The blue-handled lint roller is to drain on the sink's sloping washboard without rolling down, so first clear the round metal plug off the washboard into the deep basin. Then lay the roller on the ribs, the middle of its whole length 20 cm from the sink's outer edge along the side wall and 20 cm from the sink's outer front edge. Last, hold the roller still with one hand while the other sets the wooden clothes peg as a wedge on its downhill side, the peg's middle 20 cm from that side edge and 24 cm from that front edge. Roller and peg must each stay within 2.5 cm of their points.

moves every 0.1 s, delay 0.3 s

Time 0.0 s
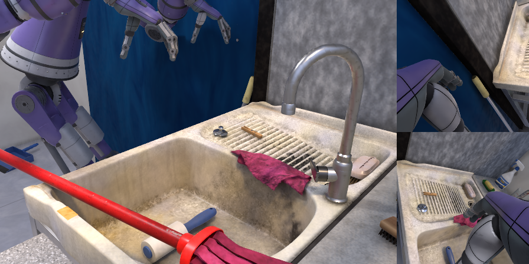C523 R475546472500600500600500501096t515488623i521606624m504606625r487607622e384529461 L515555579500600500400500499096t515512623i521394624m504394625r487393622e466552634

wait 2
Ri501500500r500489501
Ri502500500m501500500r500458494
Ri502500500m502500500r502437467
Rm502500500r503451448
Rr502479458
Rr501497480
Rr500499493
Ri500498501r500500495
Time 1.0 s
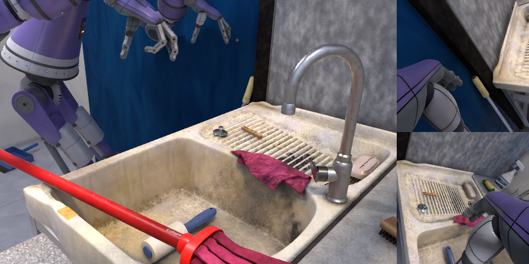C523 R475546472500600500600500501096t515488623i523605624m506606625r489543590e384529461 L516555579500600500400500499096t515512623i521394624m504394625r487393622e466552634

R508499505t500506501i500491501m500494500 L501495494500503499500e505494502
R521496512501501501500t500511501i500486501m500488500 L502487486499508497500e513484505
R533494518502501502500t500512501i501488500m500488500 L504480479498512495500e518475507
R539493522502501502500t500513500i501490500m500488500 L504476474498514494500e519471505
R542492524502501502500t500512500i500489500m500488500 L504473472498515494500e519468503
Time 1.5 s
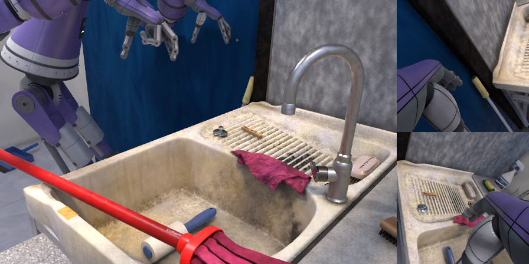C523 R476546473500600500600500501096t515489623i523602625m506605625r490540567e385528461 L516554578500600500400500500096t515512623i521394624m504394625r487393622e467551634

R542492524t500513500i500489500m500488500 L503473471498515494500e518467503
R490502495499500499500t500513500i500489500m500488500 L500501500500500500500
Rt500511500i500490500m500488500
Rt500508500i500494500m500495500
R502500500t500502500i500496500m500495500 L502500499
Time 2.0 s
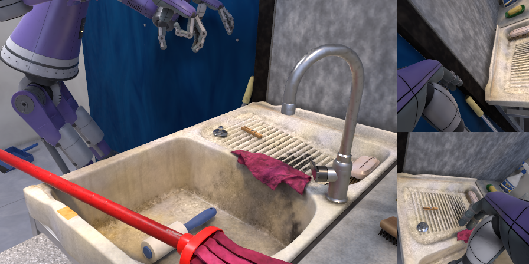C523 R496542484496600503600504500058t515510624i524581626m506584625r490540566e407510452 L517547570507600498401507515096t515512623i521394624m504394625r487393622e474541636

Rt500502500
R500500500t500503499i500497499m500497499 L500500500500500500500
Rt501511498i499494499m500494498r500500497
Rt501516496i499492498m500492497
Rt501514497m500493498r500500497
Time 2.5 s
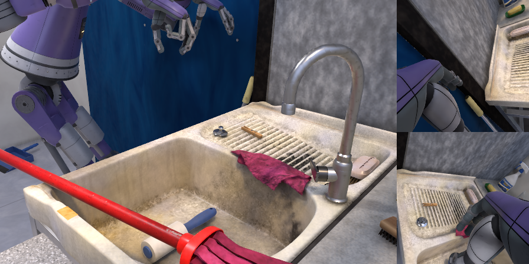C523 R488543480498600502600502500037t515520624i524571626m506572625r490540566e399518455 L517547570507600498401507515096t515512623i521394624m504394625r487393622e474542636

Rt500509498r500500497
Rt499488504i501507502m500506503r500500502
Rt499485504i501508502m500508503r500500504 Le496508493
Le491517484
Le487521478
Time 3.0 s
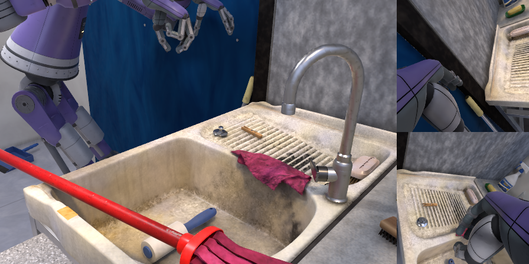C523 R489543480497600502600503500011t516537621i523563624m506564622r490540562e399518455 L517547570507600498401507515096t515512623i521394624m504394625r487393622e474542636

Ri500501500 Le487518479
hold
hold
hold
hold
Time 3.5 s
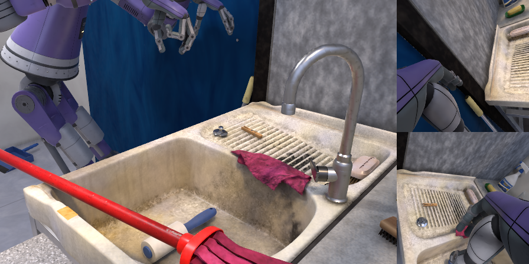C523 R489543480498600502600502500033t515523625i524571625m506571625r490540566e399518455 L517547570507600497401507515096t515512623i521394624m504394625r487393622e469549628

L500499499
L502498493500500499500
L507495481499501496500e507491494
L513491466498503493500e514480492
L518489453497504491500e520470489
L520488446497504489500e522463487
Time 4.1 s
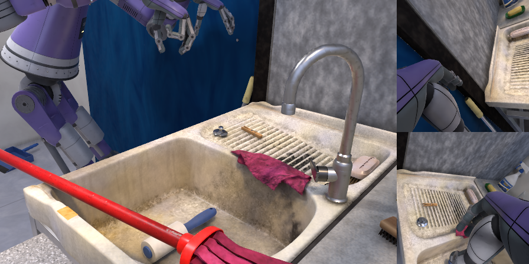C523 R489543480497600502600503500034t515523625i524571625m506571625r490540566e399518455 L518546568508600498402508515096t515512623i521394624m504394625r487393622e469549627

L523488444497503487500e522456485
L526489449497503486500e519453485
L528490459497502486500e515454487
L528490471497501487500e511458489
L527489480497500489500e507463491
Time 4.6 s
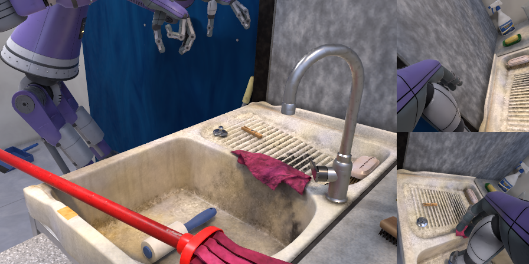C523 R489543480498600502600502500034t515523625i524571625m506571625r490540566e399518455 L529540542527596493406528520096t515512623i521394624m504394625r487393622e479532620

L521490488498500492500e504473494
L513494494498500495500e502484497
L505498498
hold
hold
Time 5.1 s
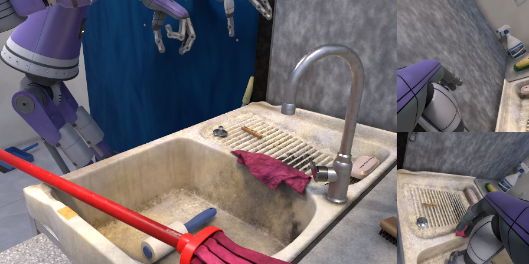C523 R489543480497600502600503500034t515523625i524571625m506571625r490540566e399518455 L543535530544589490413546520096t515512623i521394624m504394625r487393622e484512614

R509513505
R519527511501501501500
R525536515
R528540516501501501500 L501500500
R529541516502501501500
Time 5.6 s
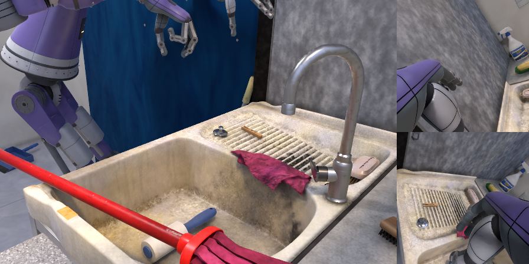C523 R491547481497600502600503500034t515523625i524571625m506571625r490540566e400517454 L544534529545588489414547520096t515512623i521394624m504394625r487393622e484510614

R531542517
R531542517501501501500
R530542517501501501500e561468514 Le500499500
R529542518502501501500
R528541518
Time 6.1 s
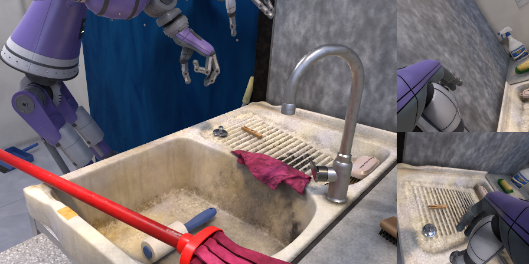C523 R506568490494600504600506498034t515523625i524571625m506571625r490540566e417502452 L544534529545588489414547520096t515512623i521394624m504394625r487393622e484510614

R526536516502500500500
R521528513
R512516508
R504506503
hold
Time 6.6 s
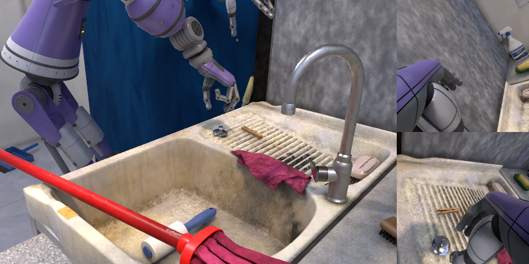C523 R520588499492599507600508497034t515523625i524571625m506571625r490540566e447493462 L544535529545588489414547520096t515512623i521394624m504394625r487393622e484510614

R500500500
R500503500
R500516501500501500500e508506505
R499528502e514511509
R499532502e513514509
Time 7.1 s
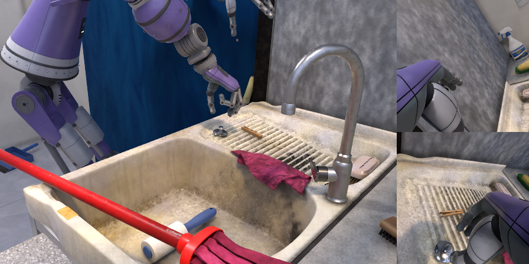C523 R522591500492599507600508497034t515523625i524571625m506571625r490540566e452495465 L544534529545588489414547520096t515512623i521394624m504394625r487393622e484510614

R499526501501500499500e510513507
R499514500e504507503
R499505500
hold
hold
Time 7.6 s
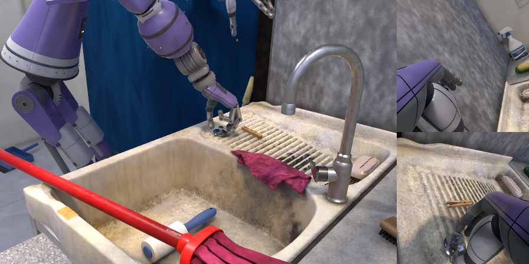C523 R522604501493599508600508497034t515523625i524571625m506571625r490540566e457500469 L544535529545588489414547520096t515512623i521394624m504394625r487393622e484510614

Rt500504500i500497500m500497500
R500500500t500507500i500495500m500495500
Ri500495500m500495500
Rt500506500i500495500m500495500
Rt500505500i500495500m500495500
Rt500505500i500495500m500495500
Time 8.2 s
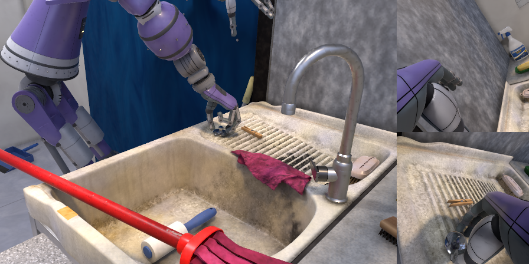C523 R522605501493599508600507496028t515526625i524569626m506569625r490540566e457501469 L544534529545588489414547520096t515512623i521394624m504394625r487393622e484510614

Rt500505500i500494500m500495500
Rt500505500i500494500m500495500
Rt500506500i500494500m500495500
Rt500501499i500499499m500494499
Rt500507497i499496498m500498498r500500499
